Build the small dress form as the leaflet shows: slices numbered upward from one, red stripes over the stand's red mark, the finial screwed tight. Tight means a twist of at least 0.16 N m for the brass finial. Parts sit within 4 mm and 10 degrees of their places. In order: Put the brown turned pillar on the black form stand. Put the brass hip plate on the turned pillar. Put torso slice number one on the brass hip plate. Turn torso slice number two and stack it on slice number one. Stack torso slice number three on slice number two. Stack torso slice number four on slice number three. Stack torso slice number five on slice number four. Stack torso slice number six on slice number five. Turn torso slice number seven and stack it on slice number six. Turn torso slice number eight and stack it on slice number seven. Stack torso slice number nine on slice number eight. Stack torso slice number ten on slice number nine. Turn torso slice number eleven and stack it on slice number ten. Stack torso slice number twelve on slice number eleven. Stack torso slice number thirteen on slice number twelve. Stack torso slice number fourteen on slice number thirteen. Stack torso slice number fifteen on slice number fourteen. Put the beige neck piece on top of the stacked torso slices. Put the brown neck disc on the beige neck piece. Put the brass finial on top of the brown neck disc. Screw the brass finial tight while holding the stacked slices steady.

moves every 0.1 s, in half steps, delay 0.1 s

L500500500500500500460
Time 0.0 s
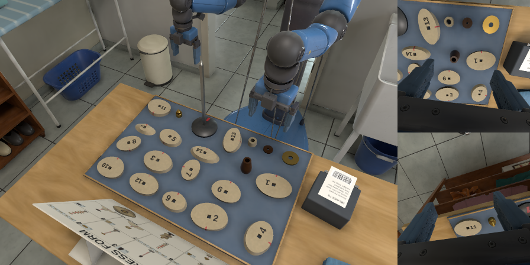C551 R481669479500600500581500442094e532636536 L543650377500600500581500442094e591616437

R498502492498504497500 L495500503501496502460
R492508479498512492500 L489502509504488507460
R486514464496522486500 L479504515509476511500
R482518450494530478500 L472504519512466516500
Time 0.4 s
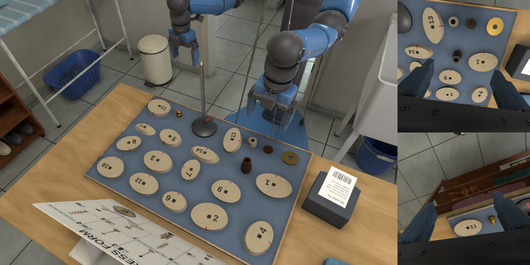C551 R480671476504600499577496437094e530635534 L541651379497600502585504447087e591616437

R479516440494536474500 L466502525516462519468
R477512441494538474500 L464502526517460518500
R478506446497538474500 L465500527521458516500
R479500448498538473500 L466496529523460516500
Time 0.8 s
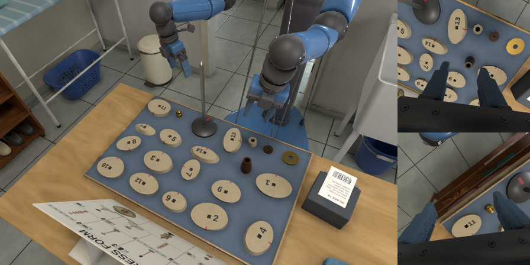C551 R475674464522597491555480419094e520632525 L534651384482598511595520476048e592617437

R478494450497538471500 L468492528523460516500
R479490452499538470500 L471492526524462514500
R477484453501538469500 L475492521521470508500
R477480456502536471500 L483494515517478506500
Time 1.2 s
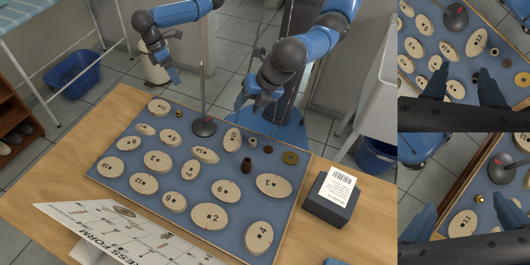C551 R470673453539590482524471407094e508627517 L527650390468592520595531508048e593618438

R474476460503536470500 L491496508509488504500
R475472461504536467500
R474466464504536467500
R474462467506536466500 L501500502
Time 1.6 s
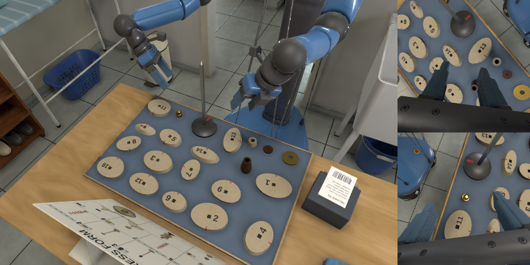C551 R465668444554579472490473404094e497619510 L525649391464590523593532518048e593619438

R472458468506536466500
R473456469508534465500
R472454472508534465500 L500498500
R470450473508532465500
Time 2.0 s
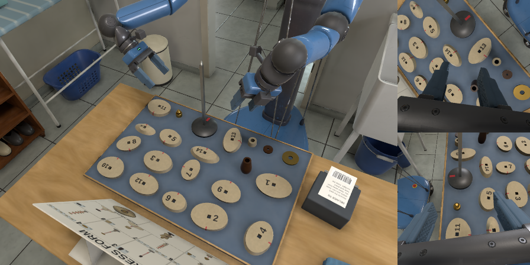C551 R459658437564566460459485410094e487610506 L525649391464590523593533517048e593619438

R475456480508526470500
R481468488507518480500
R492482493503510489500
R496492498
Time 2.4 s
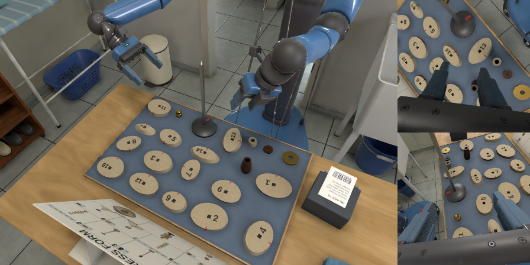C551 R454650433568555452443499418094e479602504 L525649391464590523593533517048e593619438

hold
R500500500500500500500
hold
hold
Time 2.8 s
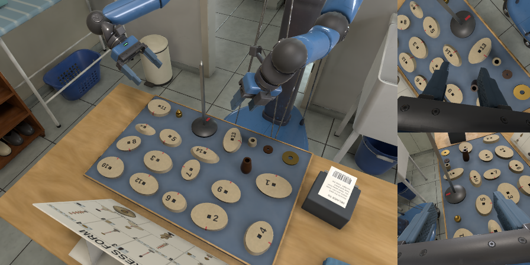C551 R453650432568554451442500419094e479601504 L525649391464590523593533517048e593619438

B502501502
B507505506
B514510511
B519514516
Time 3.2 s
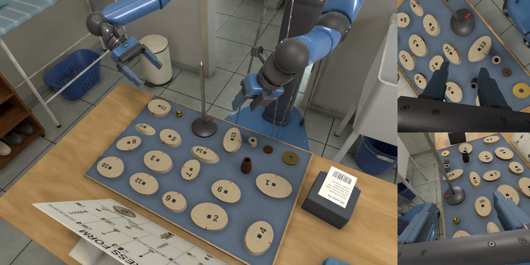C551 R454650429569554452443500418094e479601502 L526649389464591522593533518048e594619437

B523517520
R502502492 B525518522
B525518522
B523517520
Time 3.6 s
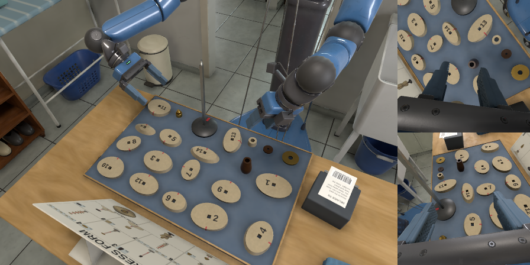C551 R461650407572555457448500415094e481601483 L536650371462590520591532524048e599619425

B519514516
B513509511
L500496504500500500500 B506504506
L499496507
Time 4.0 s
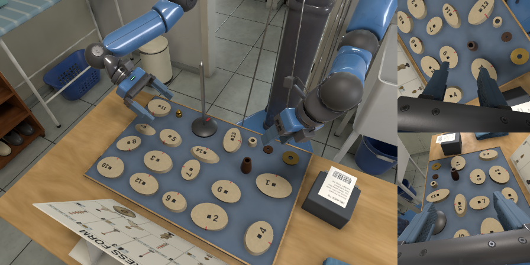C551 R467650392574555460452500412094e483601467 L543650359462590519590533528048e605619415

hold
hold
L500500500
hold
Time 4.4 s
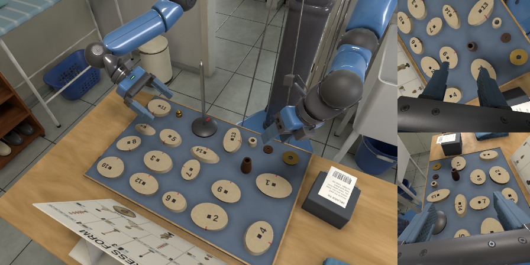C551 R467650393574554460452500412094e483601467 L542649361462590519590533528048e605619415

hold
hold
hold
hold
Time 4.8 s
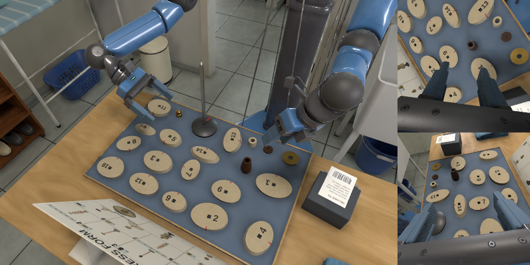C551 R467650392574554460452500412094e483601467 L543650360462590519590532528048e605619415

R501500502 L501500502
R500508500e500508500 L500508500e500508500
R500520500e500522500 L502522499e500522500
R500534500e500536500 L500534500e500534500
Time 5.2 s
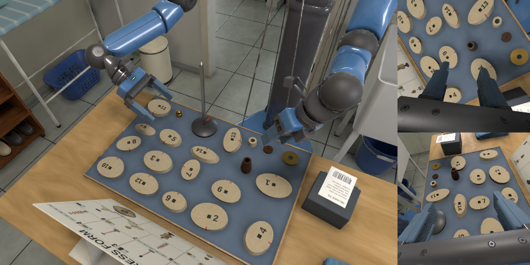C551 R467651393574554460452500412094e483602467 L543651360462590519590533528048e605619415

R500544500e499538498 L500544500e500540500
R500550500e497536497 L500548500e501542502
R500546500e497536497 L500546500e501542502
R500542500e500540500 L500542500e500542500
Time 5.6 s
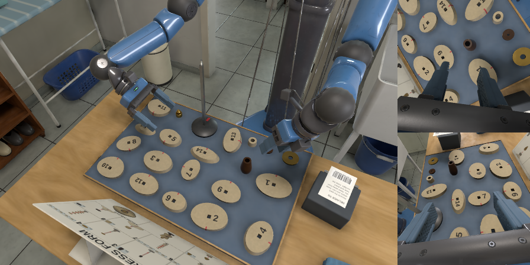C551 R467661392574554460452500412094e483609466 L543661360462590519590532528048e605628415

R500540500e500544500 L500540500e500542500
R500542500e500544500 L500542500e500542500
R501542502e500544500 L500540500e500542500
R500540500e501542502 L501540502e500542500
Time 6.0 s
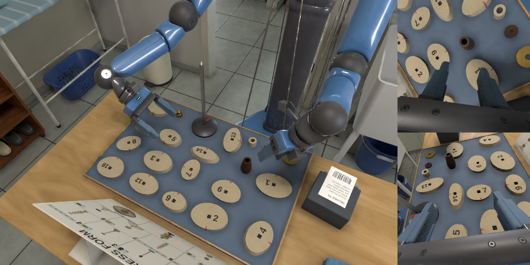C551 R467671392574554460452500412094e483618466 L542671360462590519590532528048e605637415

R500540500e500542500 L501540502e500542500
R500540500e500542500 L501540502e500542500
R501540502e500542500 L500540500e500542500
R501540502e500542500 L500540500e500540500
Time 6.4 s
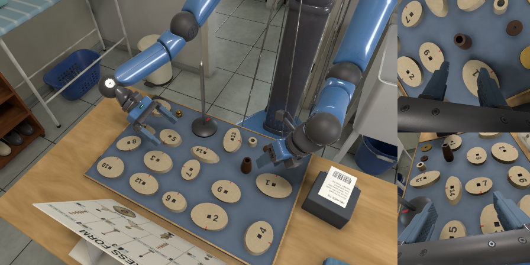C551 R467680392574554460452500412094e483628466 L543680360462590519590532528048e605646415

R500536500e501542502 L500536500e499538498
R500528500e503546503 L500528500e498538496
R500516500e503532503 L500514500e499526498
hold
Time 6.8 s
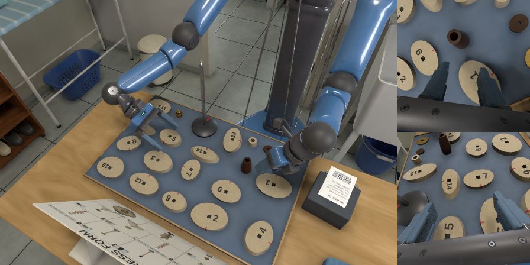C551 R467687393574554460452500412094e483637467 L542687360462590519590532528048e605655415

hold
R503498501
hold
hold
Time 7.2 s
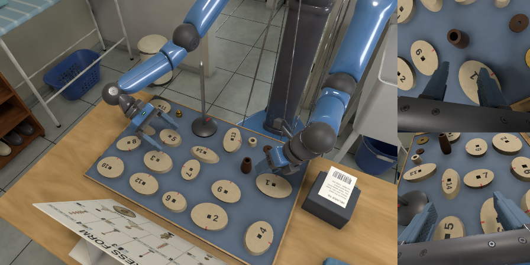C551 R467687392574554460452500412094e483639467 L542687360462590519590533528048e605656415

L493498505506492504500
L486496513513482505500
L478492518523472508500
L471486524531466511500
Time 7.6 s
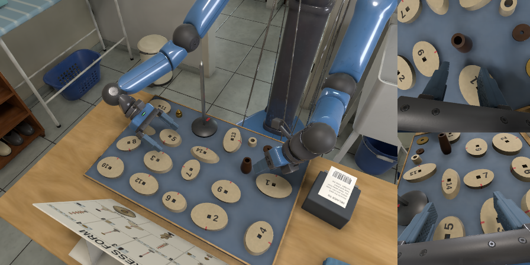C551 R467687392574554460452500412094e483639467 L540686362457588521586532539048e605657415

L470484526536464513500
L470482526538464512500
L472482525541464508500
L474482525543466508500
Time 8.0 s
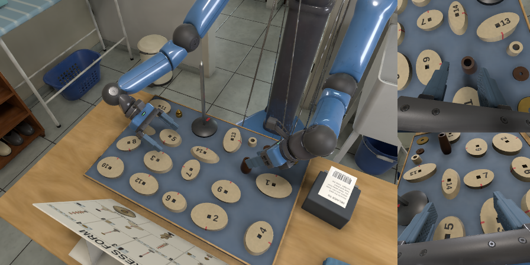C551 R467687392574554460452500412094e483639467 L534683367443577530569524568048e606657416

L476486521540470507500
L480492520537474506500
L486504513526482504500
L494512507516490502500
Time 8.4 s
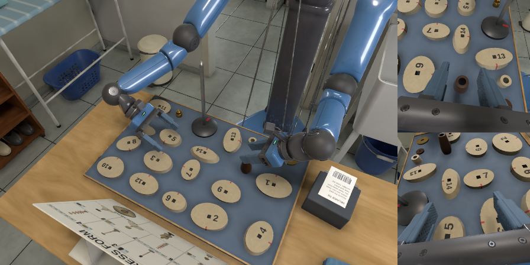C551 R467687392574554460452500412094e483639467 L529680372433564537551504586048e607659417

L499510503507496501500
hold
hold
hold
L500516500
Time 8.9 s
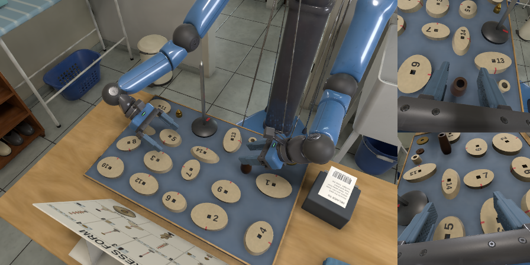C551 R467687392574554460452500412094e483639467 L528682372431562538549500587048e608659418

L498532501
R500500500 L498544501
L500550500
L502552499
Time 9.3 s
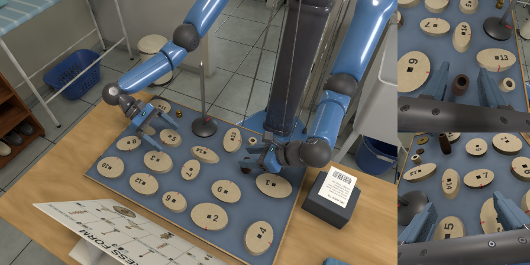C551 R467687392574554460452500412094e483639467 L528688372432562539549500587048e608660418

L502550499
L500540500
L500528500
L501514502
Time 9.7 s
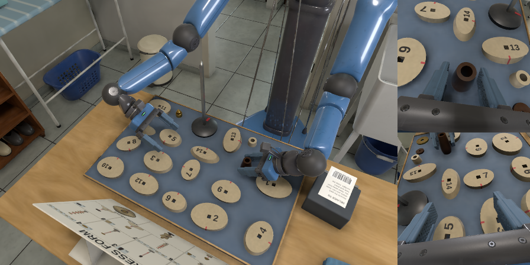C551 R467687392574554460452500412094e483639467 L528699372431562539549500587048e608660419

hold
hold
L500498500500498500481
hold
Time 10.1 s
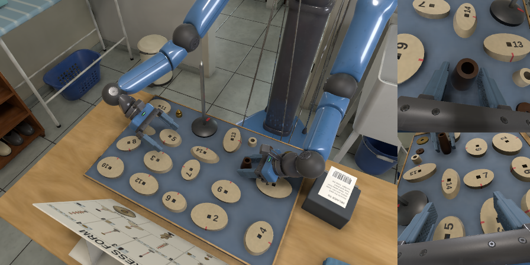C551 R467687392574554460452500412094e483639467 L528701372431562538549500587048e608660419

L500500500500500500500
hold
hold
hold
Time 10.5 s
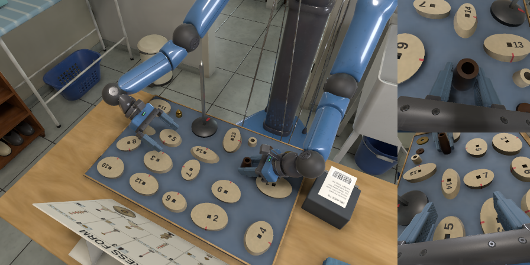C551 R467687392574554460452500412094e483639467 L528701372431562538548500587036e608660419

hold
L500498500500500500490
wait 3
L500480500
L496456502
L482434510
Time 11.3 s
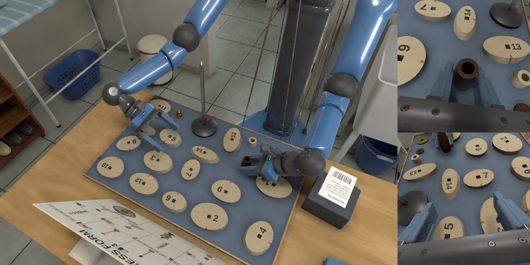C551 R467687392574554460452500412094e483639467 L528698372431562538548500588036e608660419

L469418518501502502500
L458408523
L454406524501502502500
L453408527502502504500
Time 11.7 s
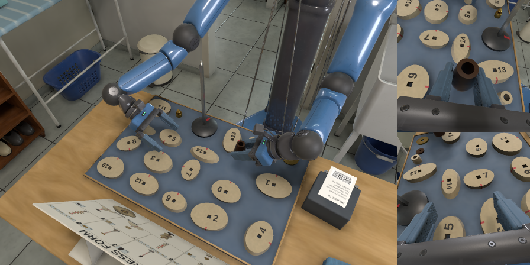C551 R467687392574554460452500412094e483639467 L520680376431562538549500587036e605659419

L454408529
L455408533
L456408534502500504500
L458410538502502504500
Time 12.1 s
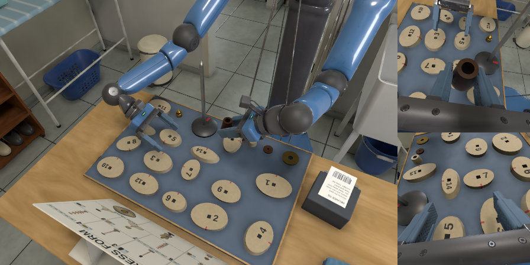C551 R467687392574554460452500412094e483639467 L510659382430560539549501587036e598655417

L459410542500502504500
L459410546
L461414552
L464418557
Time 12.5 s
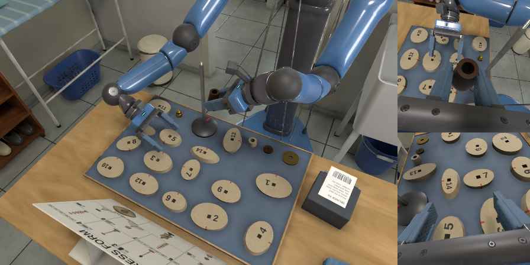C551 R467687392574554460452500412094e483639467 L501640392429559540550502587036e590650416

L464422562501500502500
L465428570
L468436577501500497500
L470454583500498496500
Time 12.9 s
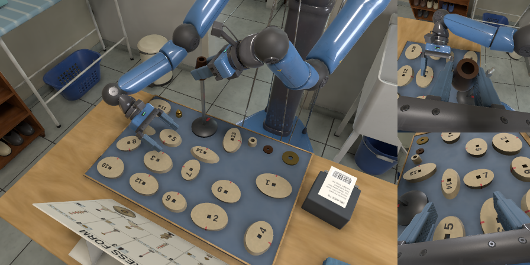C551 R467687392574554460452500412094e483639467 L493623406429558540550502587036e581645418

L476476585500498496500
L485500565498500496500
L493516540498500496500
L499514518
